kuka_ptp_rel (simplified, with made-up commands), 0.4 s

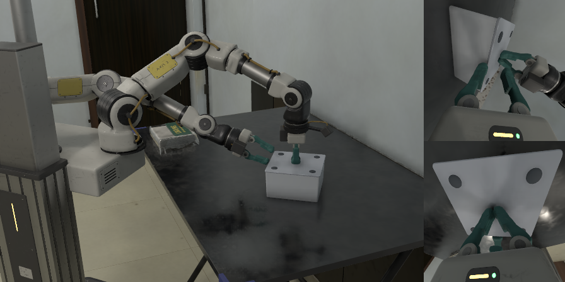R joints 32 57 -58 84 -125 -70 -28, 253 -620 94, 9 2 -100, -94 -32 -9, 0. L joints -64 77 27 43 5 -4 -124, 242 -538 99, 14 -92 -37, 6 -37 93, 24. Torso joints 550. Camera -1036 -1005 673, 83 42 -36, 43 -90 -4

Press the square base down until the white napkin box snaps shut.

R: PTP_REL {A1 2.33, A2 -1.84, A3 -0.14, A4 -3.47, A5 0.04, A6 -4.54, A7 0.46}
R: GRIP(24.0)
L: PTP_REL {A1 0.68, A2 -0.87, A3 0.61, A4 1.87, A5 -0.37, A6 -0.97, A7 -0.11}
